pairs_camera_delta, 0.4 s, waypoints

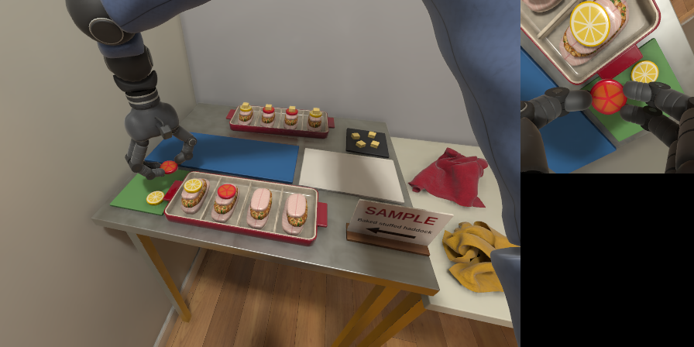R -234 -16 618, 2 73 68, -79 43 -44, 33, tips 0 -29 158, 15 27 160, -15 26 160. Base. Head -2 41. Camera 476, 0 -75 -66

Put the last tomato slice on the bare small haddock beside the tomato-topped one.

position x=+144 y=+25 z=-44 rotation rx=-1.1 ry=-10.7 rz=-8.8 grip=-2 thumb thumb_x=+0 thumb_y=+1 thumb_z=+0 index index_x=+0 index_y=-1 index_z=+0 middle middle_x=+0 middle_y=+0 middle_z=+0 | base forward=+0 left=+0 turn_left=+0.0
